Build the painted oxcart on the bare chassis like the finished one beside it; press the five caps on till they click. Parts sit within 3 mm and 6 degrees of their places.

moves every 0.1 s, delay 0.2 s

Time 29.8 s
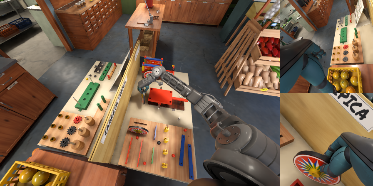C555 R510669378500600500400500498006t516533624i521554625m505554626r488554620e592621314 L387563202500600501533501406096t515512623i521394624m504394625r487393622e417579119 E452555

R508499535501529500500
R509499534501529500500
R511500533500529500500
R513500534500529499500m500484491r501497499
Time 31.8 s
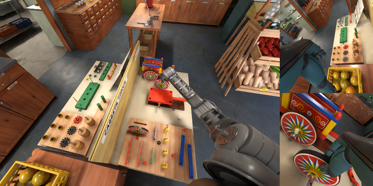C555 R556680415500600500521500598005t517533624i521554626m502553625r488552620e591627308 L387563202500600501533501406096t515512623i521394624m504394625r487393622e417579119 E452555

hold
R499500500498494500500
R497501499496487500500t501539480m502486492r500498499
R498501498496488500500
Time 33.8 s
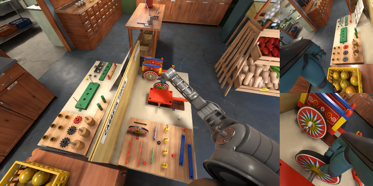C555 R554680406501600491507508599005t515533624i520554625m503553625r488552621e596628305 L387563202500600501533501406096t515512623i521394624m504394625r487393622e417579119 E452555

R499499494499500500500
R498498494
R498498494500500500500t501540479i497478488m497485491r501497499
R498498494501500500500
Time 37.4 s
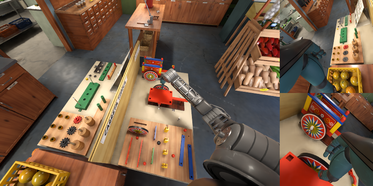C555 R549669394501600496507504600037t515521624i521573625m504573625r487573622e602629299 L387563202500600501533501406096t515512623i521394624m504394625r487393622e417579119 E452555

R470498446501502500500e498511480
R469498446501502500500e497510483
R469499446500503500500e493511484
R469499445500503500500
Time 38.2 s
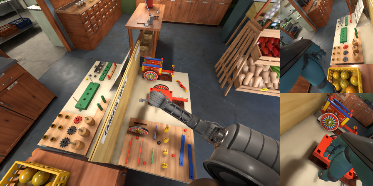C555 R523666347500600499515501599037t515521624i521573625m504573625r487573622e598640282 L387563202500600501533501406096t515512623i521394624m504394625r487393622e417579119 E452555

R469498446501502500500e477511487
R470499447501502500500e474511484
R471499448500502500500e470512471
R477505460e476509470
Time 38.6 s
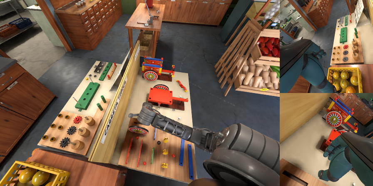C555 R510665324500600500518500598037t515521624i521573625m504573625r487573622e589645275 L387563202500600501533501406096t515512623i521394624m504394625r487393622e417579119 E452555

R486514476499501500500e490504480
R495514490e499502491
R499507497500500500500
R499502499
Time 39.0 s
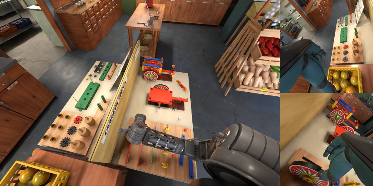C555 R500669306500600500521500598037t515521624i521573625m504573625r487573622e580649264 L387564202500600501533501406096t515512623i521394624m504394625r487393622e417579119 E452555

hold
Rm500499500r500498500
R501504500t500504500i500496500m500495500r500495500
R503510499499500501500r500495500
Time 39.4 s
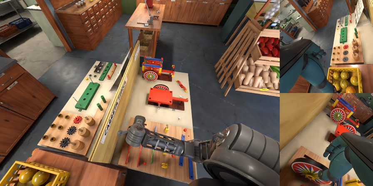C555 R499670305500600501520499598037t515521624i521573625m504573625r487573622e580649264 L387563202500600501533501406096t515512623i521394624m504394625r487393622e417579119 E452555

R503516499t500504500i500496500m500495500r500495500
R501518500t500504500i500496500m500495500r500495500
R500516500i500496500m500495500r500495500
R500513500t499504500i500496500m500495500r500495500
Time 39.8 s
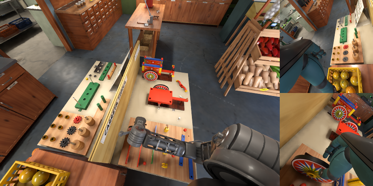C555 R500675305499600500520501598028t516525624i521569625m504567625r487567622e582649263 L387563202500600501533501406096t515512623i521394624m504394625r487393622e417579119 E452555

R500508500t499504500i500496500m500495500r500495500
R500504500t500504500i500496500m500495500r500495500
Rt500504500i500496500m500495500r500494500
R500501500t500504500i500496500m500495500r500494500
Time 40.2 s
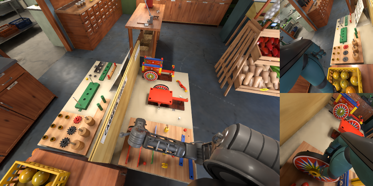C555 R500680305499600500520501598017t515530624i521563625m504560626r487560622e583648262 L387563202500600501533501406096t515512623i521394624m504394625r487393622e417579119 E452555

Rt500504500i500496500m500495500r500494500
Rt500499500i500495500m500494500r500499500
Ri500495500m500500499
Ri500495500
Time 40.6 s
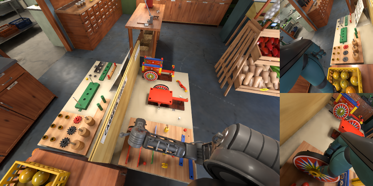C555 R500680305499600500520500598011t515531625i521558625m504555626r487555622e583648262 L387563202500600501533501406096t515512623i521394624m504394625r487393622e417579119 E452555

Ri500495500
Rt500503500i500499500m500499500r500499499
Rt502520494i499491496m500494498r500497499
Rt504534486i498483492m501490496r501495498
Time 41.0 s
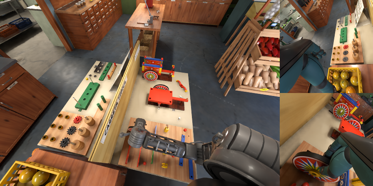C555 R500680305499600500520500598011t515530625i522554626m504556625r487555622e583648262 L387563202500600501533501406096t515512623i521394624m504394625r487393622e417579119 E452555

Rt505541479i498477488m501488494r501494498
Rt505539480
Rt505539480i499476488m500487494r501494497
hold
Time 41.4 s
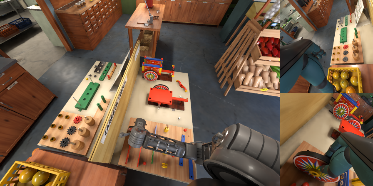C555 R500680305499600500520500598006t515534624i520554625m505555625r488555622e584648262 L387563202500600501533501406096t515512623i521394624m504394625r487393622e417579119 E452555

R500491500500500500500
R500479500
R507470507
R518468518e504499499
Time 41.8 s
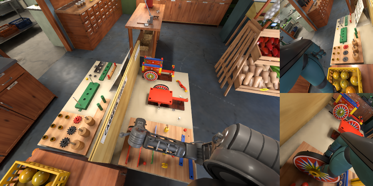C555 R500677305500600500520500598006t515533624i522554625m503554625r488554621e583648262 L387563202500600501533501406096t515512623i521394624m504394625r487393622e417579119 E452555

R531474529500500499500t504540479i497476487r500497499e514497499
R538484535e524494505
R542491539e530491509
R542495540501500499500e531489507
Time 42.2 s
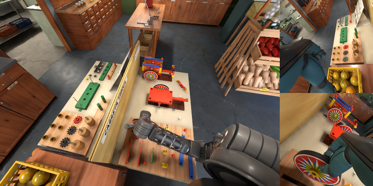C555 R510666314500600499520501598005t516533624i522554626m503553625r488553621e585648262 L387563202500600501533501406096t515512623i521394624m504394625r487393622e417579119 E452555

R542502539e530488504
R541509538e529487501
R538518535e525487499
R533526531500501499500e520489497
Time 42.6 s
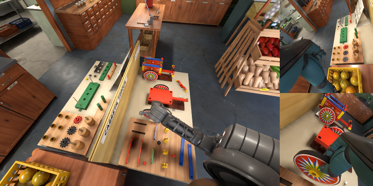C555 R530666333501600500520500598005t516533624i521554626m503553625r488553621e602642265 L387563202500600501533501406096t515512623i521394624m504394625r487393622e417579119 E452555

R524529522
R512526511
R504518504t503539479m502488493
hold
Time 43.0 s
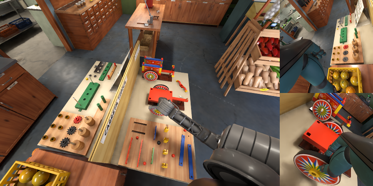C555 R541677343502600499521500598005t516533624i521554626m503553625r488553621e608639263 L387563202500600501533501406096t515512623i521394624m504394625r487393622e417579119 E452555

R500501500
hold
hold
R500501500502497500500
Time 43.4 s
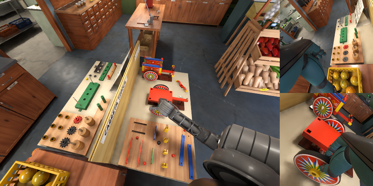C555 R541679343502600500521500598005t516533624i521554626m502553625r488553621e608639263 L387563202500600501533501406096t515512623i521394624m504394625r487393622e417579119 E452555

R500503499505492500500
R501504499506491500500t502539480
R501502501
R500500504502499500500
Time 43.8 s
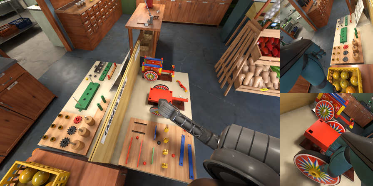C555 R541680343502600504513495599005t516533624i521554626m502553625r488553621e610638262 L387563202500600501533501406096t515512623i521394624m504394625r487393622e417579119 E452555

R500499506502500500500
R501500505502500500500
R502500505502500500500
R501499506502500500500
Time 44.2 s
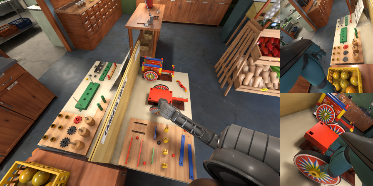C555 R541681345501600508511492599005t516533624i521554626m502553625r488553621e612636262 L387563202500600501533501406096t515512623i521394624m504394625r487393622e417579119 E452555

R501499506502500499500
R501499506
R501499506501500500500t501539480i498475486m503487492r500498500
R501499507
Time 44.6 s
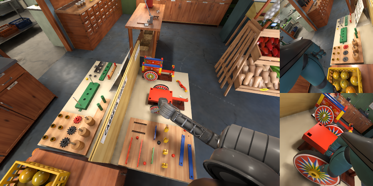C555 R542681347502599511511489599005t516533624i521554626m502553625r488553621e612636262 L387563202500600501533501406096t515512623i521394624m504394625r487393622e417579119 E452555

R501499506i498475486m501488493
R501499506m496490495r501496498
R502499507e502499506
R502499508m497488494r501495498
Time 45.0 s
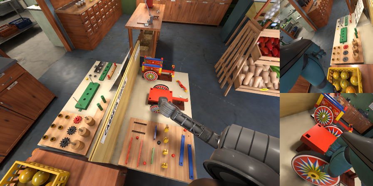C555 R542681350502599511511489599005t515533624i521554625m508554625r487554622e611637263 L387563201500600501533501406096t515512623i521394624m504394625r487393622e417579119 E452555

R502500508
R501500500
hold
Rt504539480i498476487m501487492
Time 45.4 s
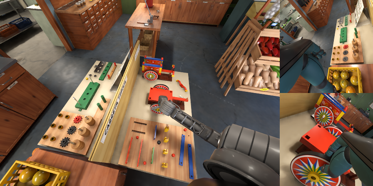C555 R542680351502599510511490599006t514533624i521554625m504554625r487554622e612636265 L387563201500600501533501406096t515512623i521394624m504394625r487393622e417579119 E452555

hold
hold
hold
R501500500
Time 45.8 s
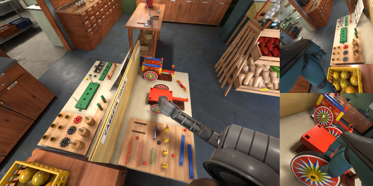C555 R542680351502599511511489599005t514533624i522554625m501553625r487553622e612636265 L387563201500600501533501406096t515512623i521394624m504394625r487393622e417579119 E452555

R501501498503500499500
R500501496505500499500
R500500495505499499500m504487492r501495498
R500500498503496499500
R501500501501498500500
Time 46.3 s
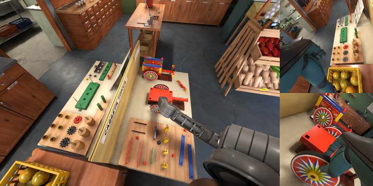C555 R542681349502599515510485598005t515533624i522554625m501553624r487553622e612636262 L387563201500600501533501406096t515512623i521394624m504394625r487393622e417579119 E452555

R500500503500505500500
R500500502500506500500
R500500502500498500500
R502500503500493500500
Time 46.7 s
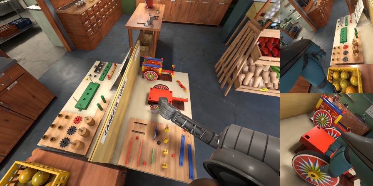C555 R542681350503599517512483598005t515533624i522554625m501553624r488552622e611637262 L387563202500600501533501406096t515512623i521394624m504394625r487393622e417579119 E452555

R502500504500497500500
R501500505500501500500
R501500506500503499500
R502500506500503499500
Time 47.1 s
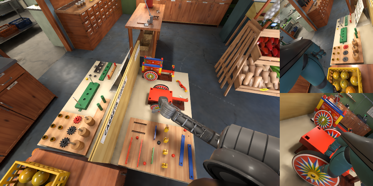C555 R542680351502599516508483598005t515533624i522554625m501552624r488552621e613636263 L387563202500600501533501406096t515512623i521394624m504394625r487393622e417579119 E452555

R501500506499501500500
R501500506498500501500
R502500507
R502500507498500500500
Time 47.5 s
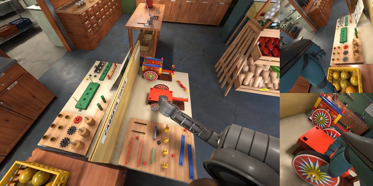C555 R543680353503599515510484598005t515533624i522554625m501552624r488552622e611636265 L387563202500600501533501406096t515512623i521394624m504394625r487393622e417579119 E452555

R501500506497500500500t501539480i497475487m504486492
R501499506497500500500
R501499506497500501500
R502500507497500501500
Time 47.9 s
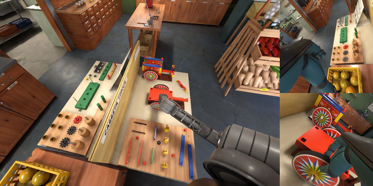C555 R544681356502599511511489599005t515533624i522554625m502552624r488552622e611637268 L387563202500600501533501406096t515512623i521394624m504394625r487393622e417579119 E452555

R501500506497500501500i498475486m503487493e501498509
R500499504
R501499502499500500500
Rm504486492
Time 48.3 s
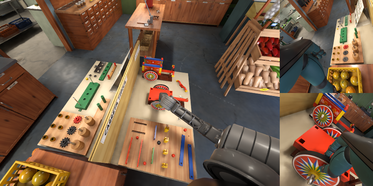C555 R544681358501600507511493599005t515533624i521554625m502553624r488552622e611636270 L387563202500600501533501406096t515512623i521394624m504394625r487393622e417579119 E452555

hold
Rt501533486i499480490m503488493r500497499
Rt500513496i500492497m501495498r500499500
Rt500499500i500501500m499501500r500501500
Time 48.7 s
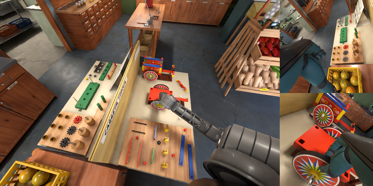C555 R544680359501600506511494599005t514533624i520553625m502552624r488552622e611636271 L387563202500600501533501406096t515512623i521394624m504394625r487393622e417578119 E452555

Rt500498500i499503500m500503500r500503500
Rt500496500i499505500m499505500r500505500
Rt500492500i500513500m500512500r500511500
Rt500493499i501511500r500509500
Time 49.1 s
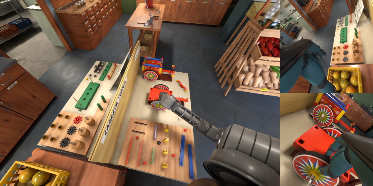C555 R544680359501600506511494599011t515529625i520556625m501554625r487554622e611636271 L387563202500600501533501406096t515512623i521394624m504394625r487393622e417578119 E452555

Rt500496500i501507500m502508501r500505500
Rt500503500r500505500
Rm502501500
hold
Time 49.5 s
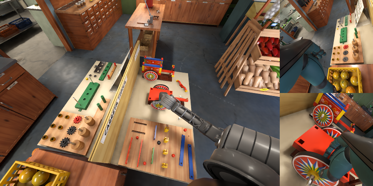C555 R544680359501600506511494599029t515523624i521567625m502566625r487563622e611636271 L387563202500600501533501406096t515512623i521394624m504394625r487393622e417579119 E452555

Rm501500500
R500499500
R500491500t500501500
R500482500
R500478500
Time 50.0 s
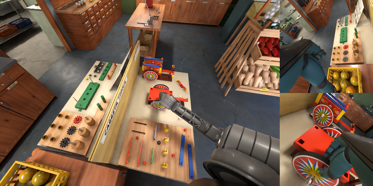C555 R544680359501600506511494599025t515527624i521567625m504566625r487567622e611636271 L387563202500600501533501406096t515512623i521394624m504394625r487393622e417579119 E452555

R500479500
R500486500
hold
hold
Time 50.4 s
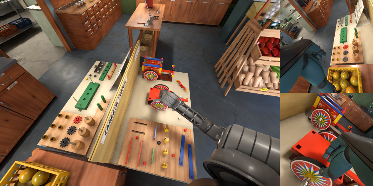C555 R544671359501600506511494599024t515527624i521567625m504566625r487567622e611635273 L387563202500600501533501406096t515512623i521394624m504394625r487393622e417579119 E452555

hold
Rt500499500i500501500
Rt500492501i499510502m500494496r501496498
Rt500478502i497524502m501481479r501482486
Rt500467500i495533499m502479463r502473467
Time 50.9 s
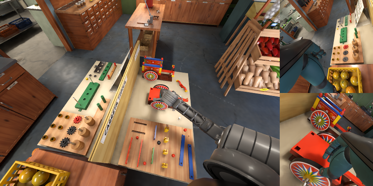C555 R544670359501600506511494599024t515527624i521567625m504566625r487567622e611635273 L387563202500600501533501406096t515512623i521394624m504394625r487393622e417579119 E452555

Rt500469497i495528496m503485461r502479456
Rm501497473r502490463
Rm500500486r501499480
Rm500500493r500500492
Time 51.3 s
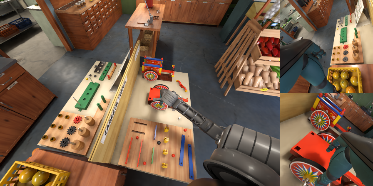C555 R544670359501600506511494599064t515494624i516602625m506543585r490539582e611635273 L387563202500600501533501406096t515512623i521394624m504394625r487393622e417579119 E452555

Rr500501495
hold
hold
hold
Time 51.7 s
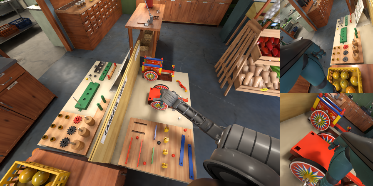C555 R544670359501600506511494599071t515488623i515605624m506544575r490539568e611635273 L387563202500600501533501406096t515512623i521394624m504394625r487393622e417579119 E452555

R507493497500497502500t500510502i500490502
R517489493500494506500t500518502i500482502
R532499486500489510500
R543512480499484514500t500512500i500488500e545462451
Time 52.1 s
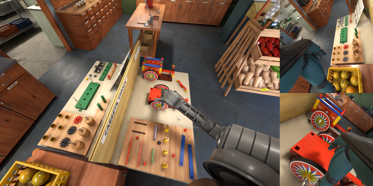C555 R546668358498600506508494600064t515493624i515600625m506544575r490540566e613634272 L387563202500600501533501406096t515512623i521394624m504394625r487393622e417579119 E452555

R546515478498483515500t500511500i500489500e547450457
R544512482498483515500t500513500i500489500
R537509485498484514500t500512500i500488500
R530506489497488512500t500509500i500488500e525453501
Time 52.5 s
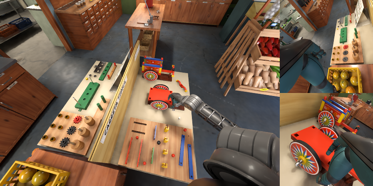C555 R565673348476597499482496598034t515513625i515580626m506544575r490540566e635613253 L387563202500600501533501406096t515512623i521394624m504394625r487393622e417579119 E452555

R525504491496490510500t500509500i500493500e509480495
R522505490496490509500t500508500i500494500e500498489
R524509489496488510500t501504500i500496500e493513487
R527516490494485512500t500502499i500496499e483531490
